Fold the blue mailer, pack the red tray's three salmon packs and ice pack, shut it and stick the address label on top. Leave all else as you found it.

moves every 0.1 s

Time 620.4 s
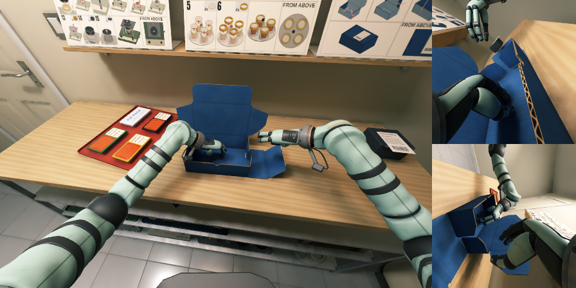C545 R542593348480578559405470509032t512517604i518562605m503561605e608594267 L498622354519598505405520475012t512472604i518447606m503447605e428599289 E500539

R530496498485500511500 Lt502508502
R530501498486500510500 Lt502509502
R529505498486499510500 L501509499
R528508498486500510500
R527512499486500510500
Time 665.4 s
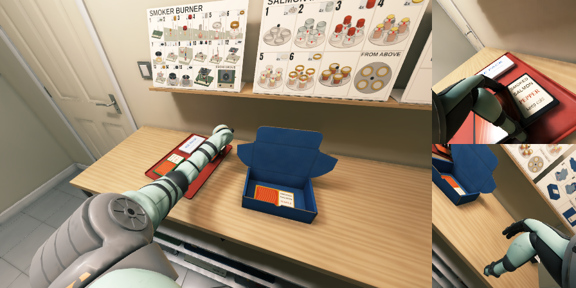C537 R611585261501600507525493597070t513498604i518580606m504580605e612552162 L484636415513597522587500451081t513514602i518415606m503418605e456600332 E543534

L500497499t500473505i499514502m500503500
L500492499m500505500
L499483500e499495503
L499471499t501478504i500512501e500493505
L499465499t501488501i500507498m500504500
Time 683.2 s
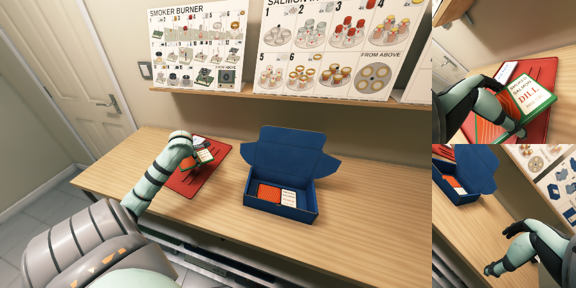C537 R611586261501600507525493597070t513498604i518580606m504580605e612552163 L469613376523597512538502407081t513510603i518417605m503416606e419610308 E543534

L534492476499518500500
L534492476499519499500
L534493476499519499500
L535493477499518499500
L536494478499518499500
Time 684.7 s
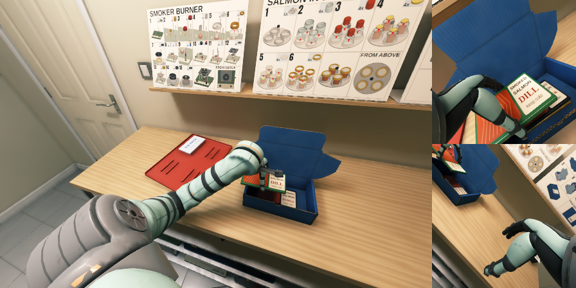C537 R611586261501600507525493597070t513498604i518580606m504580605e612552163 L536610344524597491466500406081t513510603i518417605m503417606e455612320 E543534

L545505487
L527502492
L508499497
hold
L497499500500500499500
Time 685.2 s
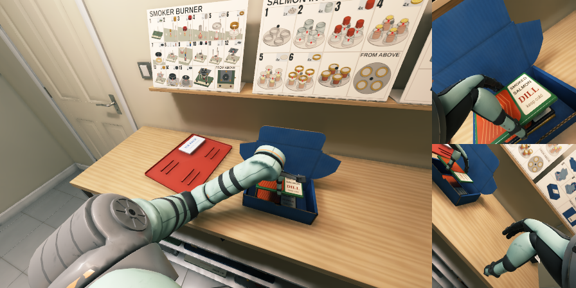C537 R611586261501600507525493597070t513498604i518580606m504580605e612552163 L546612341524597491466500406081t513510603i518417605m503417606e465612320 E543534

hold
L499498500
L500501501
L502517504
L504534507
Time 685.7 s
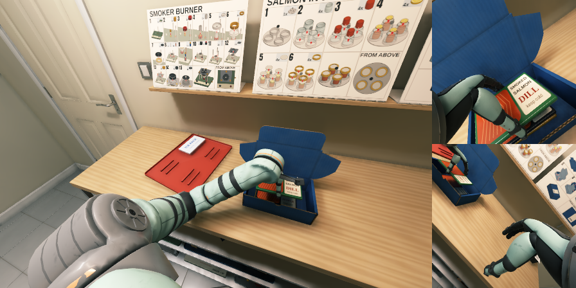C537 R611586261501600507525493597070t513498604i518580606m504580605e612552163 L547618342524597491466500406081t513510603i518417605m503417606e464612320 E543534

L503538506
L501534503
L499524500e491502499
L499515499t501482504i500514501m499506500
L499507499t500494502i500505501m500502500
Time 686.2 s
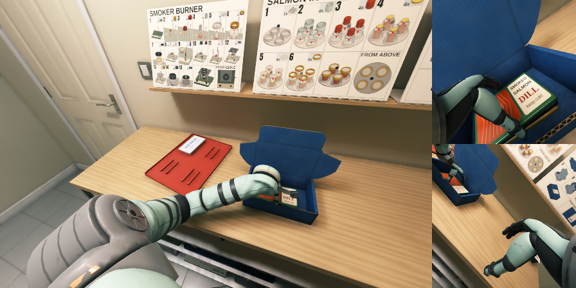C537 R611586261501600507525493597070t513498604i518580606m504580605e612552162 L548632343524597491466500406081t513511603i518417605m503417606e458613318 E543534

Lt500501500i500499500m500499500
Li500499500m500498500
L499498500t500501499i500498500m500498500
Lt500503498i500498500m500498500
Lt500506497i500495499m500493499
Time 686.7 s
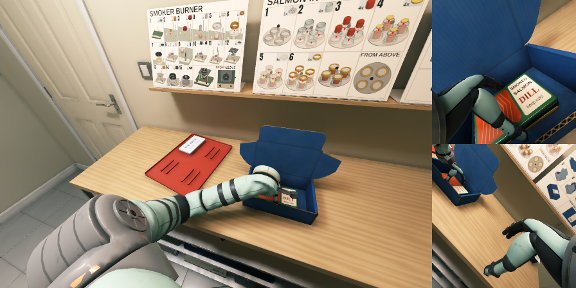C537 R611586261501600507525493597070t513498604i518580606m504580605e612552163 L548632343524597491466500406081t513514601i518413605m503413606e458614318 E543534

Lt500504497i500493497m500493498
Lt501501500i500495498
Lt500497501
hold
hold
hold
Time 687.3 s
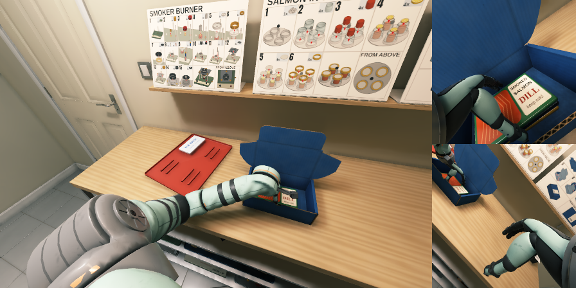C537 R611586261501600507525493597070t513498604i518580606m504580605e612552163 L548632343524597491466500406081t513514601i518407602m503407604e458614318 E543534

hold
hold
hold
L494476499
L488454498
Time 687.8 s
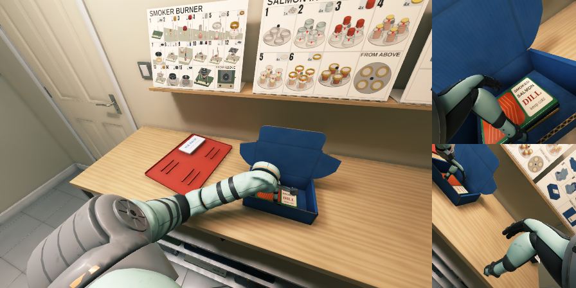C537 R611586261501600507525493597070t513498604i518580606m504580605e612552162 L546625343525597491466500406081t513514601i518407602m503407604e458613318 E543534

L478451500e501495507
L468457503t500504498i500497498m500496498e491494508
L458468508t500506497i500495496m500494496
L452478513i500495497
L449487517500498501500
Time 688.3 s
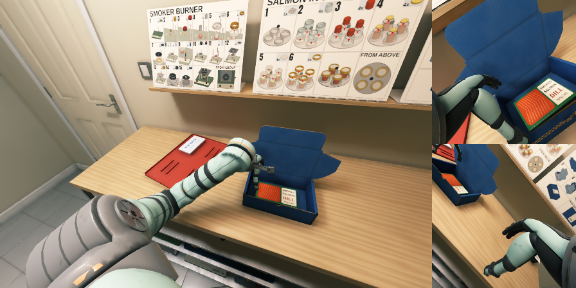C537 R611586261501600507525493597070t513498604i518580606m504580605e612552163 L529609346525596491466500406081t513519599i518403599m503402600e450611322 E543534

L448493519500496500500
L451497521500490500500
L455499522500484501500
L459502523500482501500e479500492
L460503525500481501500
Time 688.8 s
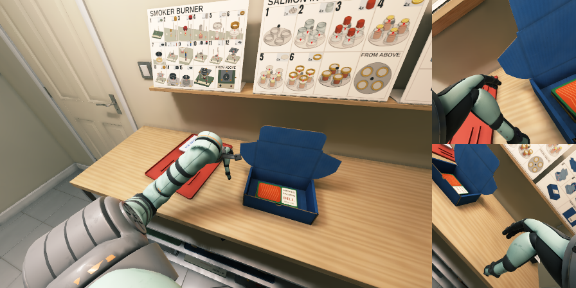C537 R611586261501600507525493597070t513498604i518580606m504580605e612552163 L504608358526596496486500401081t513520598i518402599m503401600e431609318 E543534

L461504528500480501500
L463505531500480501500
L465506532500481500500
L467506534501481500500
L469506536501480501500
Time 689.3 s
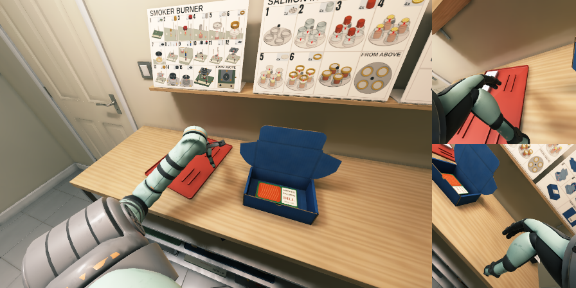C537 R611585261501600507525493597070t513498604i518580606m504580605e612552163 L483611378526596506526499403081t513520598i518402599m503401600e425608316 E543534

L471506537501480501500
L473506538501480500500
L474506539501480500500
L476506539501481501500
L477505540501481501500
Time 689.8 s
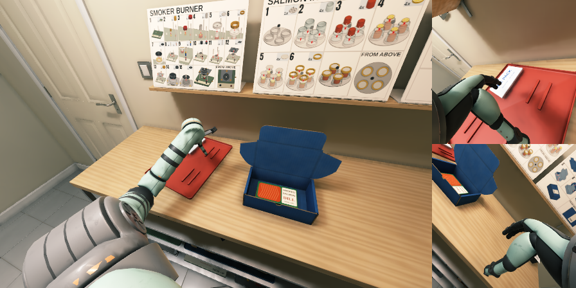C537 R611585261501600507525493597070t513498604i518580606m504580605e612552162 L469615400521597515559499419081t513520598i518402599m503401600e428605321 E543534

L478505541501480500500e513485520
L479506542501480500500
L480506542501481501500
L481506542501482501500
L482509543501486501500
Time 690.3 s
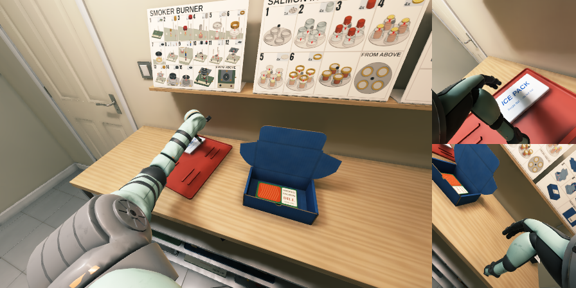C537 R611585261501600507525493597070t513498604i518580606m504580605e612552162 L458620424515597520583499444081t513520598i518402599m503401600e438595333 E543534

L482512540502491501500
L488507524502495500500
hold
hold
L499498498
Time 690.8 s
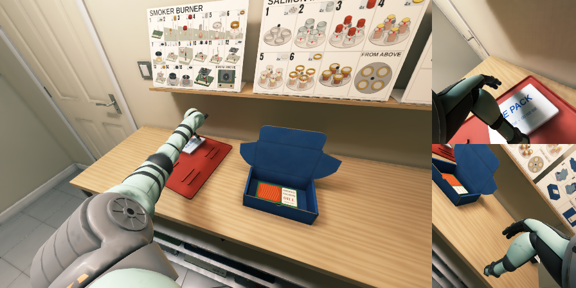C537 R611585261501600507525493597070t513498604i518580606m504580605e612552162 L454623432514597522586500449081t513520598i518402599m503401600e444587339 E543534

hold
hold
L499510499499501497500
L498521499497501495500
L498520499497501496500
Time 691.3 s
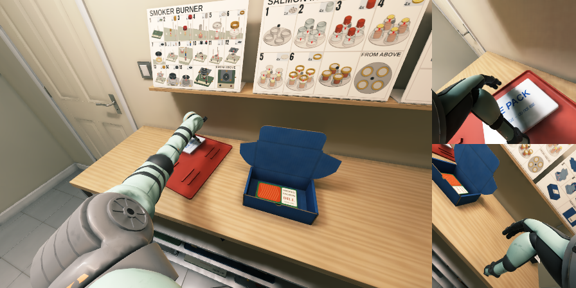C537 R611585261501600507525493597070t513498604i518580606m504580605e612552162 L453630432518596519586494448081t513520598i518402599m503401600e445587339 E543534

L499515499499501497500
L499512499
L499510498500500500500
L500505498
hold
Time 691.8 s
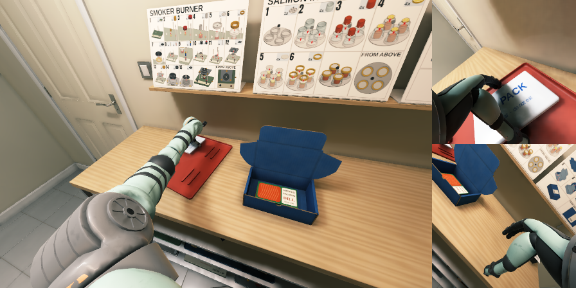C537 R611585261501600507525493597070t513498604i518580606m504580605e612552162 L453636432520596519585493448081t513520598i518402599m503401600e446588339 E543534

hold
Lt500498501i500504502m500502501
Lt500492505i500509505m500508505
Lt499489506i500512506m500511506
Li500512504m500512504
Lt500493502i500511502m500513502
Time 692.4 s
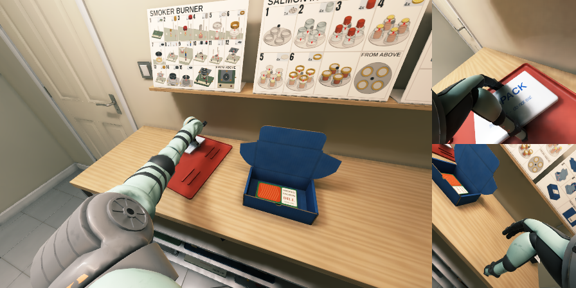C537 R611585261501600507525493597070t513498604i518580606m504580605e612552162 L453635433519596519585493448081t512511603i518413605m503409604e446588339 E543534

Lt501500500i500497499m500512501
Lm500512501
L500500499t500492503i500508502m500501501
Lt499482504i499516503m500503501
Lt499475504i499519502m500505500
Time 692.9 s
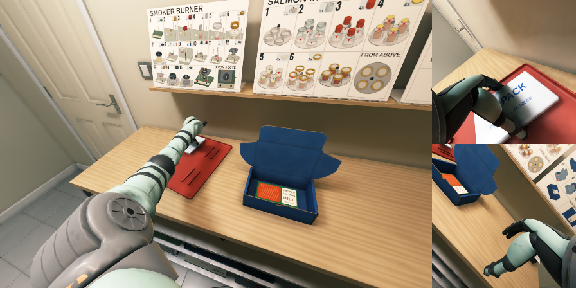C537 R611586261501600507525493597070t513498604i518580606m504580605e612552163 L453635433519596519585493448081t513511603i518416605m503416605e446588339 E543534

L500499499i499515502
L500493499m500506501
L499484499t500478504
L499470499i500516502m500507501
L499462498
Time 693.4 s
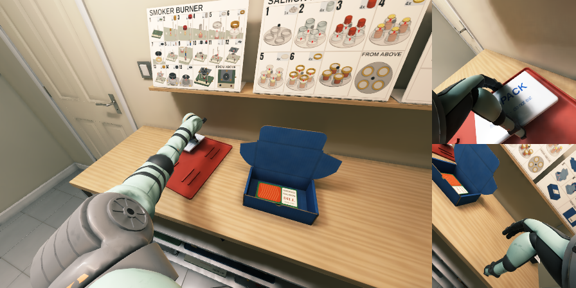C537 R611585261501600507525493597070t513498604i518580606m504580605e612552162 L453629432520596519585493448081t512509604i518416605m503415606e445587339 E543534

L500474498e497492503
L500490498
hold
hold
L508492482500506500500
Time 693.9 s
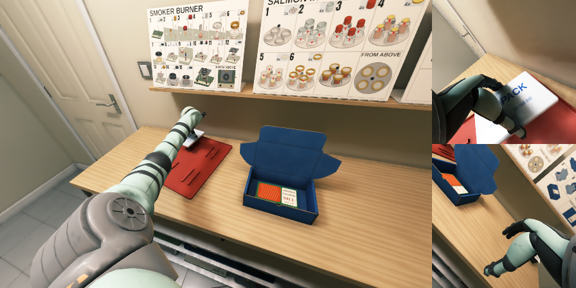C537 R611586261501600507525493597070t513498604i518580606m504580605e612552162 L453623432520596519585493448081t512510603i518416605m503415606e443586340 E543534

L515486464501513500500
L516486456501517500500
L517489455500518500500
L518492457500519500500e478517478
L518493458500519500500e479513480
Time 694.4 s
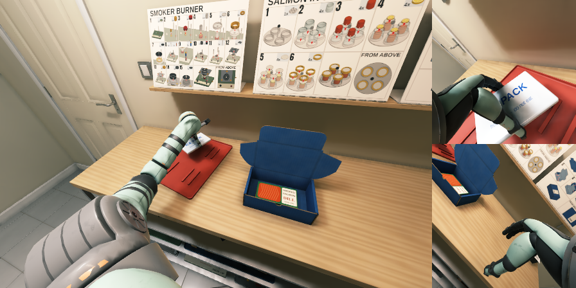C537 R611586261501600507525493597070t513498604i518580606m504580605e612552162 L463617411524596514566495425081t512509604i518416605m503415606e430600327 E543534

L519492458500519500500e483512481
L520492458500519500500e485510483
L521492458500519500500
L522492459500519500500t502479504m500507500
L523491460500519500500
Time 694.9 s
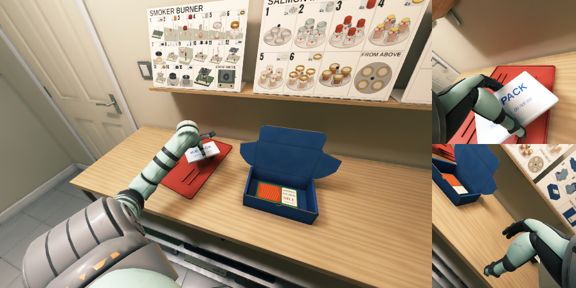C537 R611585261501600507525493597070t513498604i518580606m504580605e612552162 L474614388527596507535497406081t512509604i518416605m503415606e421605317 E543534

L524492461500519500500
L526494462500519500500t500486501i500511499m500506500
L529494463500519500500t499491500i500507499m500505500
L525494470500517500500t499513497i500492499m500502500
L513496485i500489499
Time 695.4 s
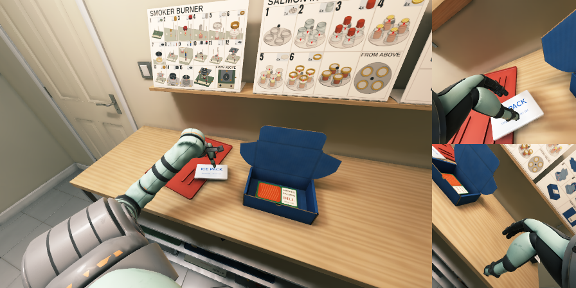C537 R611586261501600507525493597070t513498604i518580606m504580605e612552163 L488610369527596500502499400045t513487607i518434606m503425606e420606315 E543534

Lt500513497
L500499499t500503499
L499499499500500500500t500500499i500496500m500497500
L496506505502501503500t500506500i500491500m500491500
L491517513505503508500t500511499i500488500m500486500
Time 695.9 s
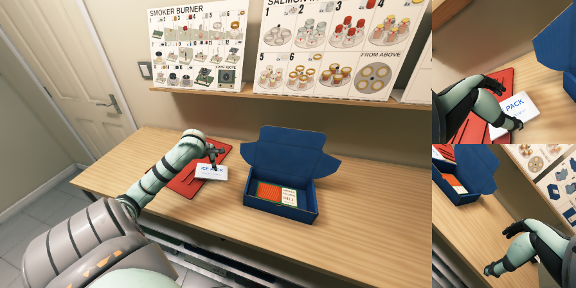C537 R611585261501600507525493597070t513498604i518580606m504580605e612552163 L489612369525597500500500400067t513501605i518420605m503421606e420606315 E543534

L488524518507505511500t500515496i500485496m500483497
L487525520508505512500t500514494i500487494m500486495
L490519515506504509500
L495508506503502504500
hold
